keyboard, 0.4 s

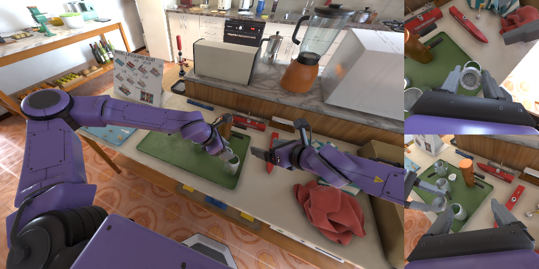R 223 416 304, -29 64 71, 93 0 38, 86. L 97 463 323, 61 78 14, 22 0 -98, 50. Base. Camera 633, 0 75 66, 100 0 0

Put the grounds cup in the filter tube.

L> x10
